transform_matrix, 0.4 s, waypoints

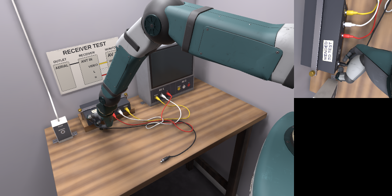R 785 -19 44, 84 32 -44, -27 -46 -85, 12, tips 18 28 107, 17 66 108, 6 43 72. Camera 151 368 568, 54 -66 -52, -80 -59 -8
matrix: 0.471 -0.266 0.841 0.785 -0.830 -0.456 0.320 -0.019 0.299 -0.849 -0.435 0.044; gripper: 0.012; thumb: 0.018 0.028 0.107; index: 0.017 0.066 0.108; middle: 0.006 0.043 0.072

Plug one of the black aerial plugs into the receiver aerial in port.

matrix: 0.470 -0.266 0.842 0.767 -0.831 -0.457 0.319 -0.021 0.300 -0.849 -0.436 0.052; gripper: 0.013; thumb: 0.017 0.028 0.107; middle: 0.006 0.044 0.076
